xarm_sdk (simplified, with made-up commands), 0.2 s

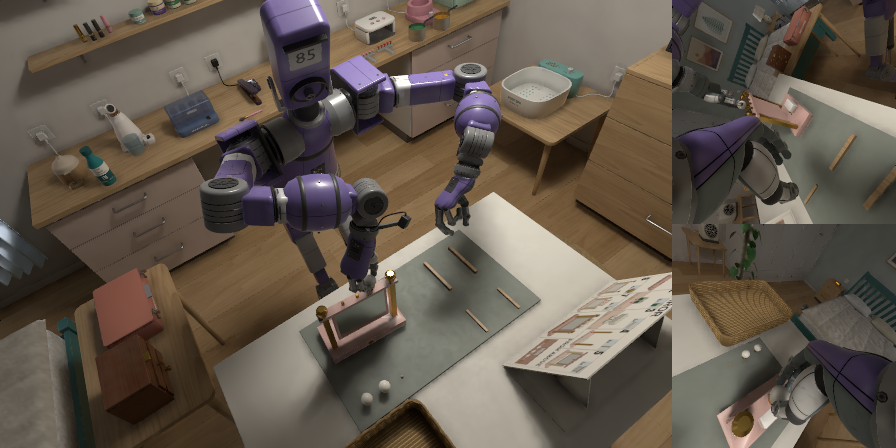R 481 -121 273, -5 20 -98, 34 -92 -20, 20, tips 16 30 124, 23 65 125, 6 65 125, -10 43 56. L 473 173 232, 47 -2 -88, 17 98 7, 34, tips 15 -22 125, 24 -71 126, 7 -71 125, -10 -40 66. Base. Camera 935 -371 1087, -60 26 -75, 55 82 -15
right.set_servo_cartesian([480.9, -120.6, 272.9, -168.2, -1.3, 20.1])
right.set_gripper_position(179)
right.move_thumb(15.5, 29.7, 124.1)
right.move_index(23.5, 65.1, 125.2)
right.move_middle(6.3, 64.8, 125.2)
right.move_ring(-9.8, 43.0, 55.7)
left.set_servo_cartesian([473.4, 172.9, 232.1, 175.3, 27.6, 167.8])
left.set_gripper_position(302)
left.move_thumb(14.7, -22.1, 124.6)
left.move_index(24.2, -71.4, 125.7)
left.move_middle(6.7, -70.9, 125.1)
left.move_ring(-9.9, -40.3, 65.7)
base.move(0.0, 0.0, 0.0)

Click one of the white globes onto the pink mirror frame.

right.set_servo_cartesian([480.9, -120.5, 266.9, -168.2, -1.3, 20.1])
right.set_gripper_position(49)
right.move_thumb(17.1, 48.6, 118.2)
right.move_index(22.3, 55.9, 122.6)
right.move_middle(6.0, 55.1, 122.0)
right.move_ring(-9.8, 43.0, 55.6)
left.set_servo_cartesian([473.5, 173.0, 232.2, 175.3, 27.6, 167.8])
left.set_gripper_position(301)
left.move_thumb(14.8, -21.7, 124.6)
left.move_index(24.2, -71.5, 125.7)
left.move_ring(-10.0, -40.9, 65.3)
base.move(-0.2, 0.1, 0.0)
